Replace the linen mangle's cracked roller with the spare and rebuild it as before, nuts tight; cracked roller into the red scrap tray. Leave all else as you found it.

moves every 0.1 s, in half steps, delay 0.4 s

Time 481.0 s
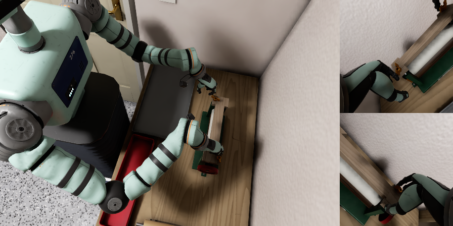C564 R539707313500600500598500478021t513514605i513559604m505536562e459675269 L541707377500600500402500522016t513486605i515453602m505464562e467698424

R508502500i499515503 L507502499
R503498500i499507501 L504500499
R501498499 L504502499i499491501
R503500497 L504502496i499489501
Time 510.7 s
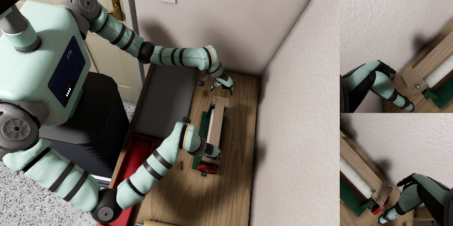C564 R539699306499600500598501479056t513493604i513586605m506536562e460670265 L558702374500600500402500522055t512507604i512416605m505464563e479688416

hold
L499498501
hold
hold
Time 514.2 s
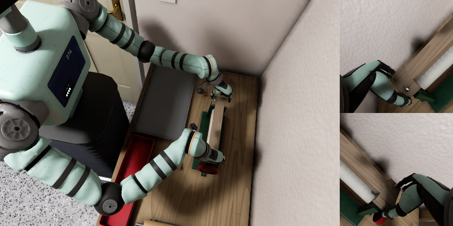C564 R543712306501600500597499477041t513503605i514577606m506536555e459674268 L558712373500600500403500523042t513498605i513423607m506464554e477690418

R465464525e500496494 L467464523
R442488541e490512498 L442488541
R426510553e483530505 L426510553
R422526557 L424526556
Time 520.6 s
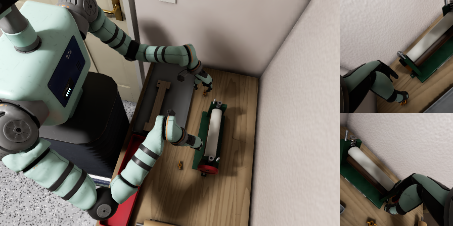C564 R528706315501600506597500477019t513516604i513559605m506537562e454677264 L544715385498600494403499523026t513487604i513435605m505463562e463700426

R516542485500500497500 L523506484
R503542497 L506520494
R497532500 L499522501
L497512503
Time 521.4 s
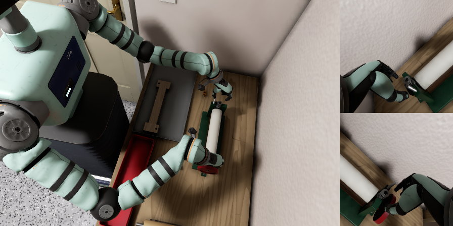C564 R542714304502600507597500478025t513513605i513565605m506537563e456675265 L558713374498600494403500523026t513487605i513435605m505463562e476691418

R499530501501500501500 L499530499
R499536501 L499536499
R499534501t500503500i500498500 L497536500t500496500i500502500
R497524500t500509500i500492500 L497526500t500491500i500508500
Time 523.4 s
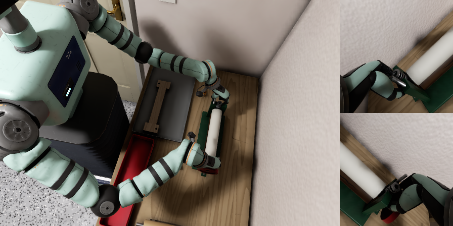C564 R542724305501600507597500478014t513521604i513558605m505537556e455678267 L558724374498600493403500523014t513479604i513442605m505463556e473693419

R487452495m500501498 L498428504m500499499
R476464487501500499500 L500432508497498500500
R455476471504500499500 L505456520
R437490460507500499500 L509490533499500501500
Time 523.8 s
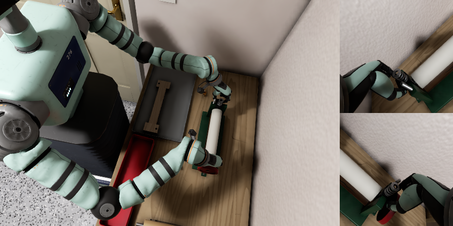C564 R542715305501600507597500478014t513521604i513558605m505537554e456675265 L559714374499600493403500523014t513479604i513442605m505463554e475692418

R432510457507500499500 L513526548496500501500
R436534462508500500500 L514556556
R454558472508500500500 L517572556494500500500
R474576484507500499500 L514582550493500501500
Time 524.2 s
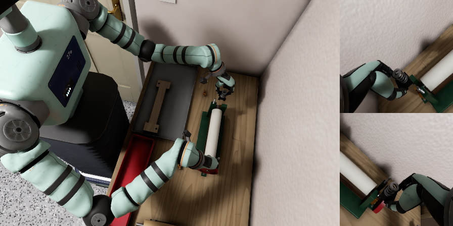C564 R535710300502600509597500477014t513521604i513558605m505538553e452675259 L560705377498600492403500522014t513479604i513442605m505462553e477690418

R486586494 L512586541493500501500
R493588498 L509590536
R497580500e495524521 L506586524497500500500
R497570500e499518520 L502580514494500500500
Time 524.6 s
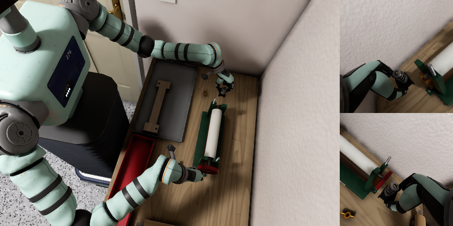C564 R523723292503599516597500478014t513521604i513558605m505538553e436681250 L564721390497599487403500523014t513479604i513442605m505462553e475691426

R497552500 L498560507
R497532500 L496536501
R499512501 L496516498
R497500500
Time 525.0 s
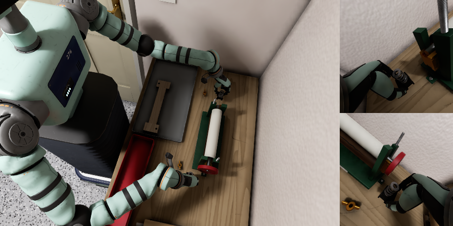C564 R523740292503599516597501478014t513521604i513558605m505538553e434686253 L566739395496599484403500523014t513479604i513442605m505462553e474692427

hold
Lt500481495m500500499
R499496501
R499502501 L499502501503500500500
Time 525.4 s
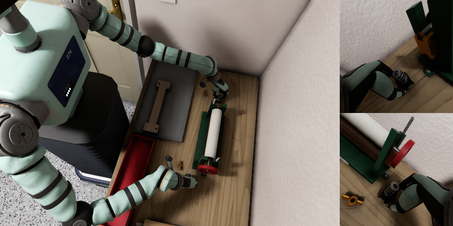C564 R523747292503599516597500478014t513521604i513558605m505538553e434688256 L566747396496599483403500523014t513479604i513442605m505462553e474692426

R499508501 L497508500504500502500
R499508501499500499500 L499508499504500502500
R497508500497500500500 L499508499
R497504500
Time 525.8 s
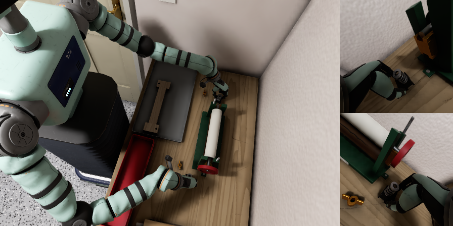C564 R523747292503599516597500477014t513521604i513558605m505538553e434688256 L566748396496599484403500523014t512479604i513442605m505462552e475691426

Lt503481494
hold
hold
Rt500510498i501490498 Lt501490498i501509498
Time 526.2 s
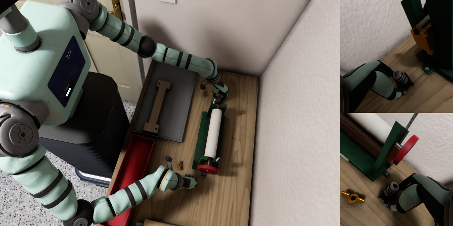C564 R523749292503599515597500477014t513521604i513558605m505538553e434689257 L566750396495599486403499523014t511479604i513442605m505462552e475691425

Rt500501500i500500501 Lt499500500i500501500
Rt500499500i500501500 Lt500501500i500499500
Rt500499500i500501500 Lt500501500i500499500
Rt500498500i500501500 Lt500502500i500498500
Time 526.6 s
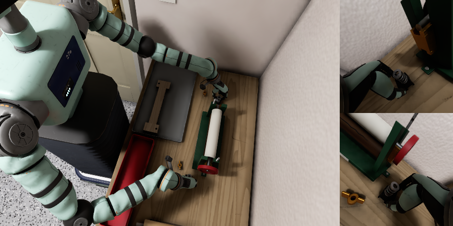C564 R523749292503599515597500477017t513519605i513560606m505538553e434689257 L566750396495599486403499523017t512480605i513440605m505462552e475691425

R499496501t500497500i500502500 Lt500503500i500498500
Rt500491500i500508500m500499504 Lt500509500i500492500m500501504
Rt500493500m500498506 Lt501507500i500494500m500500505
Ri500504500m500498506 Lm500500506
Rm500500505 Lm500500505
R499494499m500501504 L497494500m500500504
R499480499 L497478500m500500503
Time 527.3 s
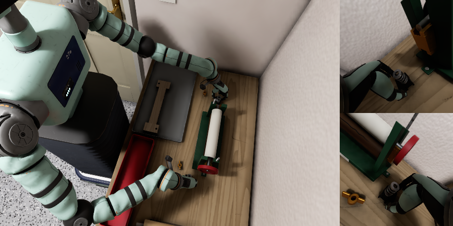C564 R523749292503599515597500477025t513514605i512565606m505537555e434689257 L566750395495599486403499523025t512486605i513435605m505463554e475691425

R499464501t500498500i500502500 L499462501t500502500i500498500
R497450503t500493500i500508500m500500501 L499448501t500508500i500492500
R499440501t500492500i500508500 L497438500i500492500
R501424504 L494422494
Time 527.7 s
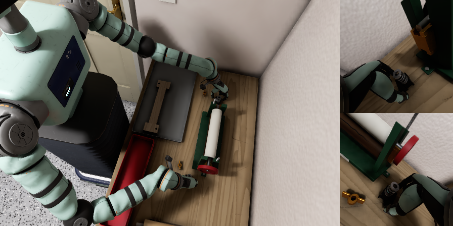C564 R523749292503599515597500477028t513511605i513567606m505536561e434689257 L566749395495599486403499523029t512489605i513433605m505463561e475691425

R504410507e517470481 L493408484
R510404513e529466487 L491404470
R518402525e540468498 L486404456
R527408537e551472513 L480412444
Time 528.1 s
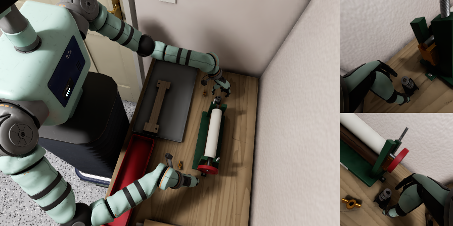C564 R523737292503599515597500477038t513505605i512574606m505537562e434685253 L566737395496599486403499523039t512495605i513426605m505463562e474691428

R534416548e559474527 L479420434
R544430558e567474541 L477430423
R553446568 L474444417499500499500
R557474575501500499500 L473466413e512488466
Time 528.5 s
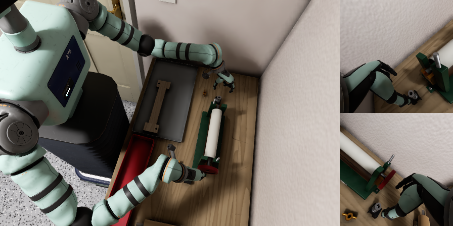C564 R526716296504599515597500477041t513503605i512575606m505537562e442679253 L563716387496599486403499522041t512497605i513425605m505463562e476690424

R555498575 L473490413e512486478
R544526561 L478526436e502496487
R530546543 L486552459e498502504
R515548522 L492552480e497504511
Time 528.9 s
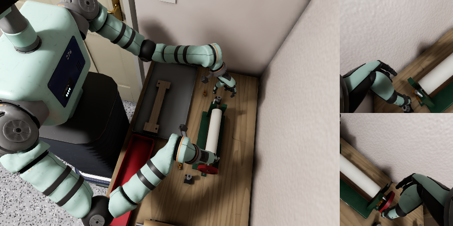C564 R536704308503599515597500477041t513503605i512575606m505537562e454674260 L559704372496599486403500522041t512497605i513425605m505463562e478689417

R503538506 L496538496
R497520500 L497520500
hold
R496498498
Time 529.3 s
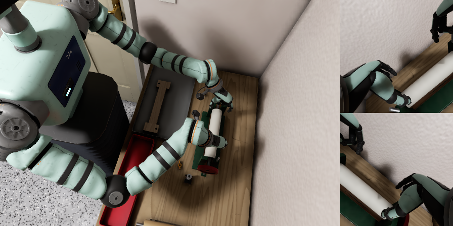C564 R546709321503599516597501477041t513503605i512575606m505537562e462674274 L555709357496599486403500522041t512497605i513425605m505463562e479688414

hold
R497500500 L497498503
R497512500 L497510503499500499500
R497524500 L499524501
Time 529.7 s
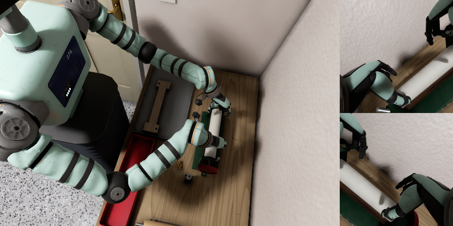C564 R547715322504599516597500477041t513503605i512575606m505537562e462675276 L555715356496599486403500522041t512497605i513425605m505463562e478689415

R497534500 L497536500497500500500
R499540499 L497540500
R499538499 L499538501
R497530500t500503500i500499500 L499530501t500498500i500504500
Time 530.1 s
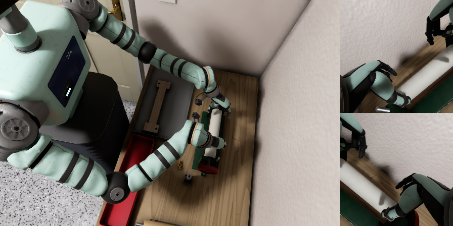C564 R546717322504599516597500477041t513503605i512575606m505537562e461677276 L554717357497599485403500522041t512497605i513425605m505463562e477690415

R496518501t500508500i500493500 L497518500t500492500i500510500
R497510500t500512500i500489500 L497510500t500489500i500512500
Rt500511500i500490500 Lt500490500i500505500
Rt500504500i500496500 Lt500502500
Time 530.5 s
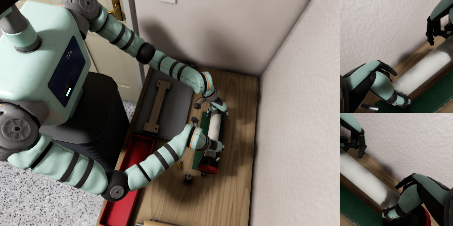C564 R547726322504599516597500477041t513503605i512575606m505537562e460679278 L555726357497599484403500522041t512497605i513425605m505463562e476691416

Rt501517497i502483497m500500499 Lt501493499i501513498
Rt503532490i504468490m500500497 Lt502476495i503528493m500500498
Rt504540485i506461484 Lt504462487i506540484m500500497
Rm500500497
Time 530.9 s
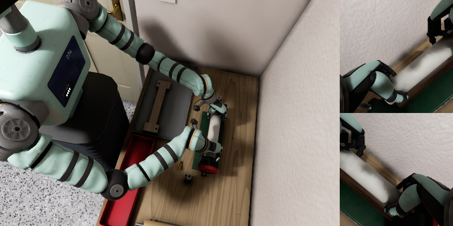C564 R546728322504599516597500477027t513512605i512567606m505537561e460680279 L555728357497599484403501522028t512488605i513433605m505463561e475691415

Rt505542482i507459481m500500497 Lt504460484i507542481m500500497
R499498499499502501500
Rm500500497 Lm500500497
hold
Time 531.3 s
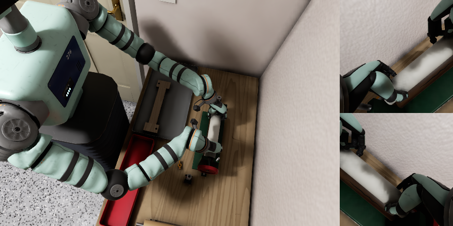C564 R546728322504599516597500478024t513514604i512565605m505537559e460680278 L555728357497599484403501523025t513486604i512436605m505463559e475691415

hold
R497482500t504541482m500501498 L497482500m500500498
R497462500 L497462500
R500444500e510480488 L499444501
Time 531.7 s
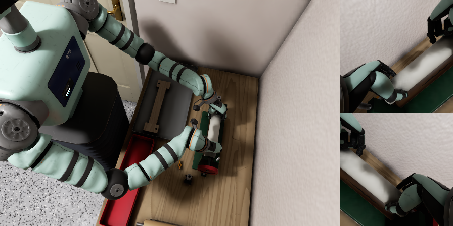C564 R546728322503599515597500477024t513515605i513565605m505537555e460680279 L555728357497599484403501523024t513485604i512435605m505463556e475691416

R497428500e512476486 L496432501
R494418500e512474489 L493422501
R493412501e514472492 L494416503
R491414505e516472493 L494416506
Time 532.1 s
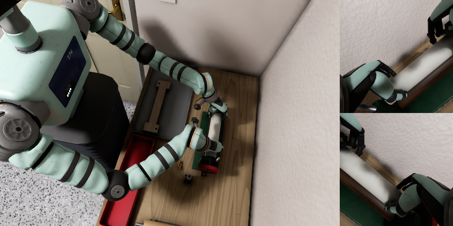C564 R547723322503599515597500477024t513515605i513565605m505538553e461678277 L555722357497599484403500522024t513485604i512435605m505463553e476691416

R488418511e516474499 L488422514
R472444532e510488507 L472446532
R455474551497500500500e502506517 L455478551499500501500
R443504562e495522524 L445508564
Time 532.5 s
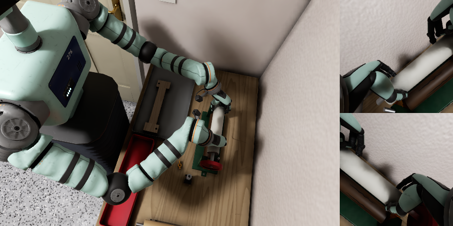C564 R546705322503599515597500477024t513515605i513565605m505538553e463673275 L554706357497599484403500522024t513486604i512435605m505463553e479688415

R440522568497500500500e492528530 L440528571497500500500
R442536566e489532532 L440542568
R445542564497498500500e486532535 L445550564497500503500
R446546559497500503500e485532536 L448554561
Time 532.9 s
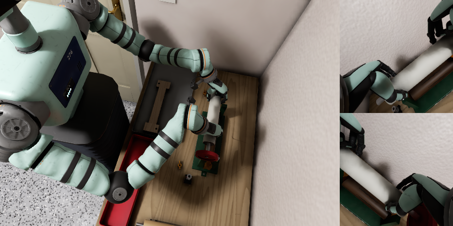C564 R538700332504599514597500477024t513515605i513565605m505538553e463674277 L546701367497598483403500522024t513486605i512435605m505463553e474692422

R446548557497500503500e485532536 L448556558499500501500
R448552555e482530536 L449560557499500501500
R449554554497500500500e481528538 L450560555
R451556552497500500500e482524539 L449562554497500500500
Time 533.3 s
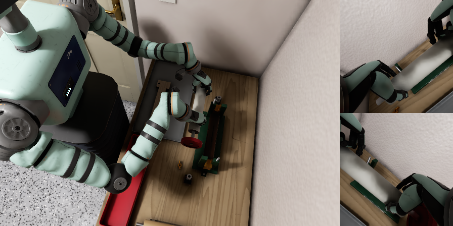C564 R526711346503599512597500477024t513515605i513565605m505538553e460682285 L534712381496598480403501522024t513486605i512435605m505463553e459700435

R453558550e482522536 L452564551
R461560543499500501500e484518535 L459564544499500501500
R468560533e487514529 L467564535499500501500
R478548518e491510517 L480552519
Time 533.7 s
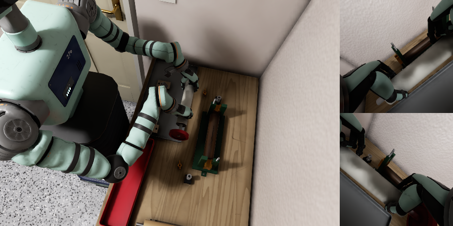C564 R515725359503600509597500477024t513515605i513565605m505538553e456688294 L523727394496598479403501523024t513486605i512435605m505463553e441704445

R490532504 L491536505
R497514497 L496516498
hold
L497494500
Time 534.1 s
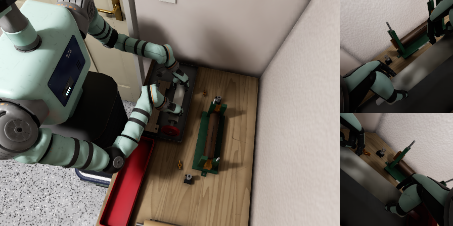C564 R508739367502600508597500477024t513515605i513565605m505538553e452692300 L516741402495597477403501523024t513486605i512435605m505463553e430705450

hold
hold
R497498497t506541482 L499500499t503461484m500499499
R497504497 L499506499
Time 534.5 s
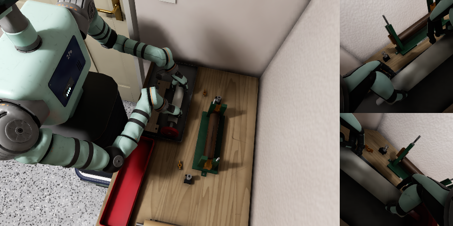C564 R508742367502600509597500477024t513515605i513565605m505538553e452692300 L516744402495597478403500523024t513486605i512435605m505463553e429705449

R497506497 L499506499500502500500
R497504497 L499504499
R496500498 L497500500
hold
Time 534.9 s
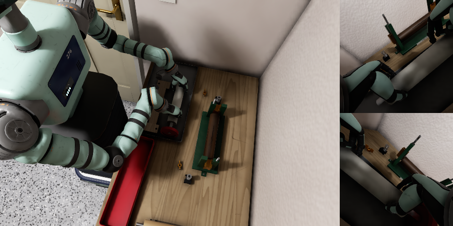C564 R508742367502600509597500477024t513515605i513565605m505538553e452692300 L516745402495597478403500523025t513486604i512435605m505462553e429705449

hold
hold
R499500499t503533489i504467489 L499500499t502469490i505534488
Rt501512498i501488498 L499498499t500489498i501512498
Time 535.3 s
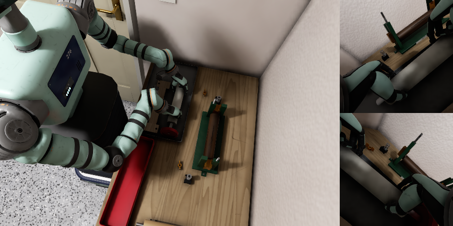C564 R508744367502600509597500477024t514515605i513565605m505538553e452693301 L516747402495597477403500523025t512485604i512435605m505462552e429705449

Rt501500500i501501500 Lt500501500i499499500
Rt501499500i502502500 Li499499500
Rt501499500i501502500 Lt500501500i500498500
R499498499t500499500i500502500 Lt500501500i500498500
Rt500495499i500505500m500500501 Lt500506499i500495500m500500502
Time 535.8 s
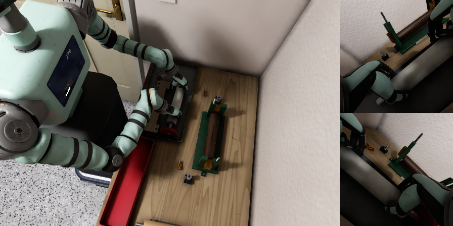C564 R508744367502600509597500477026t513513605i512565605m505538553e452693301 L516747402495597477403500523026t513487604i513435605m505462552e430705449

Rt500489499i500510500m500499505 Lt500511499i500489500m500501505
Rt499490500i500510500m500498506 Lt500509500i500491500
Rt499495500i500505500m500499506 Lt500505500i500496500m500500505
Ri500499500m500500505 Lt500501500i501501500m500500505
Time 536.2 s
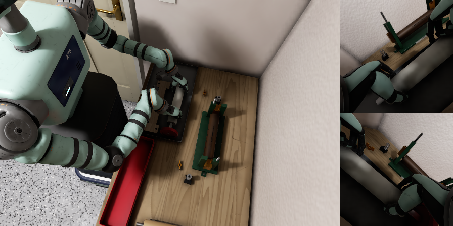C564 R508744367502600509597500477031t514511604i513570605m505538553e452693301 L516747402495597478403500524031t512490604i512431605m505462553e430705449

Rm500500502
Rm500500503 Lt500499500
Rm500501503 Lm500500502
Rm499501504 L500498497m500500502
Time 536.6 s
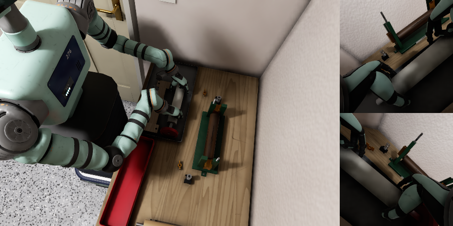C564 R508744367502600509597500477042t513502604i513578605m506536559e452693301 L516747402495597478403500524043t512498604i512423605m505463559e430705449

Rm499501504 Lm500500503
L497498497
Rm500501504
R499492499 L497492497
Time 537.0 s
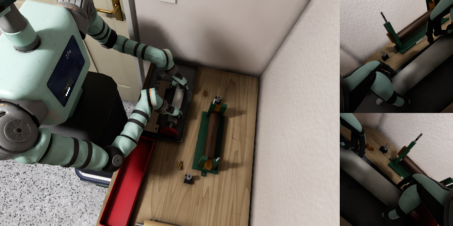C564 R508744367502600509597500477042t513502604i513576605m505536561e452693301 L516747402495597478403500523041t513497604i513424605m505463561e430705449

R499474499 L499480499
R500456497m500500501 L499466499
R500448494m500499498e507492493 L496456498m500500499
R508448479e510490482 L502458496
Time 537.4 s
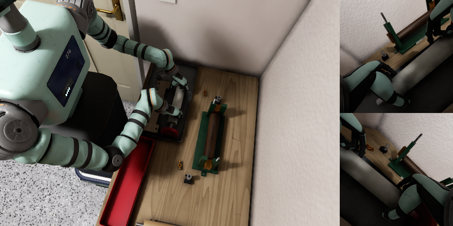C564 R508743367502600509597500477042t513502604i513576605m505537564e452693301 L516746401495597478403500524041t513497604i513424605m505463563e430705449

R521444455501500499500e511488462 L510462490
R533440436t500506501i500495500m500500499e513484447 L525464479t500494500i500506500
R540440423504500499500t500511501i500489500e513478441 L540462470i500511500
R542440416504500499500t500511500i500491500m500500498e512474437 L553460463i500505500
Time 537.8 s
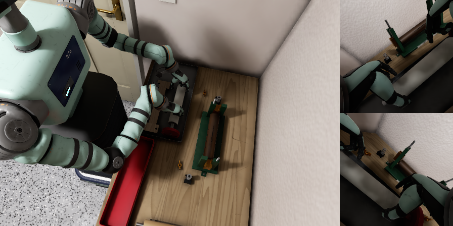C564 R509733365502600509597500477042t513502604i513576605m505537564e453691298 L517738401495597478403500523041t512497604i513424605m505463563e431704450

R542440416504500499500t500498500i499500500m500500499e510470438 L559458460t500496500i500505500
R542442416504500499500t500500499i500498500e509468439 L559458460501500499500t500496500
R542446416504500499500t500504499i500493499e507466441 L558458459t500496500
R543448415506500497500t501522496i502476495m500500498 L559460458501498499500t500496500i500505500
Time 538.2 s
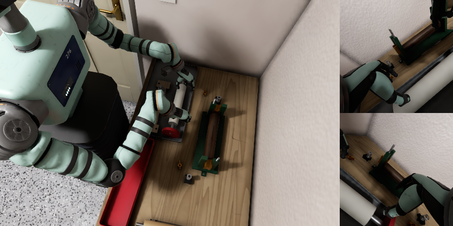C564 R518720349503599512597500477029t513511605i513567606m505537562e455687285 L525730396495597477403500524032t513492604i513432605m505463563e442703447

R545452413506500497500t500502500i499500500m500500501 L560462459t501486499i501515498m500500497
R546460409504500499500i499507501 L560464459t500497500i500503500m500500499
R546468406504500499500 L562464458t500502500i500495500m500500501
R543488415504500499500 L555468462
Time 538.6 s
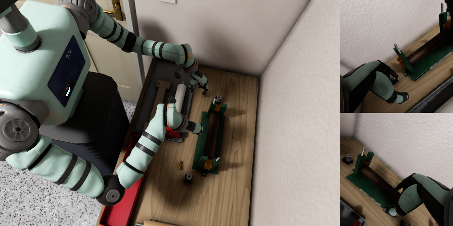C564 R527710333503599515597500477024t513513604i513563605m505537562e457681275 L538723388495597478403500523027t512488604i513434605m505463563e454701441

R536514430 L546476467m500500501
R522540454501502499500 L533490480
R508562479 L516508491
R499564496 L504520496501500499500
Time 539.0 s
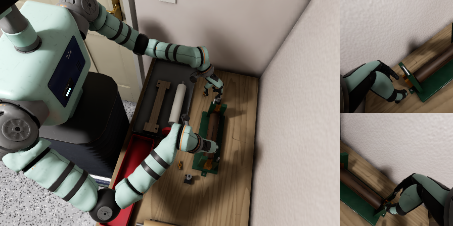C564 R538702313504598519597500477024t513514604i512565605m505537563e456674263 L552716379495598479403500523022t513484604i513437605m505463562e469695431

R497550503 L500522500
R497532503 L499516501
L497506500
hold
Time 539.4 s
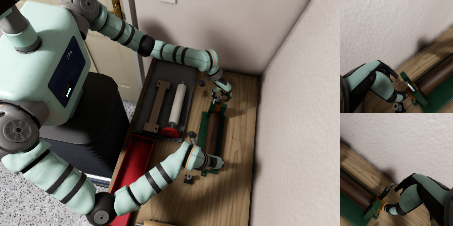C564 R542715304505598520597500477025t513513604i512565605m505537563e453676262 L559717374495598479403500523025t513486604i513435605m505463563e476691426

hold
hold
hold
hold
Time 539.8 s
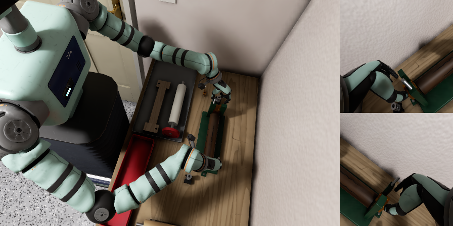C564 R542719304505598520597500477025t513513604i512565605m505537563e452678263 L559719374495598479403500523025t513486604i513435605m505463563e475691425

L498496504
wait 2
L497498500
hold
R497500500 L497500500
R499514501501498499500 L497512497
R497528503 L496528496
R497534503 L497536497
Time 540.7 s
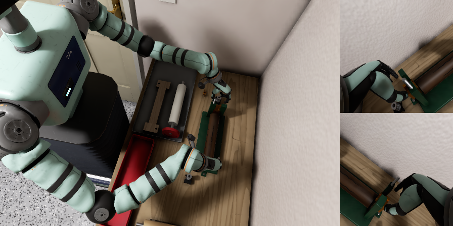C564 R542719304505598520597500477025t513513604i512565605m505537563e452678263 L559720375495598479403500523025t513486604i513435605m505463563e475691426

R499534501t500503500i500497500 L497534500t500497500i500502500
R499524501t500509500i500491500 L497524500t500492500i500508500
R497512500500500500500t500503500i501497500 L497514500t500498500i500502500
R496504501t500510498i501491498m500500498 Lt501492499i501508499m500500498
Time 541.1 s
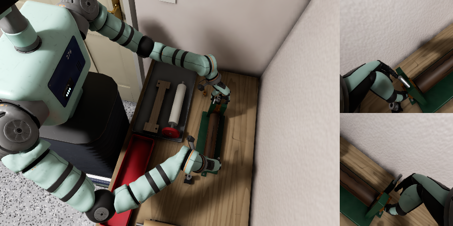C564 R542724304505598520597500478025t513513604i512565605m505537563e452680264 L558724374495598479403500523025t513486604i513435605m505463563e474692425

Rt500503500i500496500m501500500 Lt500498500i500499500m499500500
Rt500499500i499500500 Lt500497500m500500501
Rt500506499i501492498m500500499 Lt500496499i500505499m500500501
Rt501515496i502483495m500500497 Lt501488497i501515497m500500497
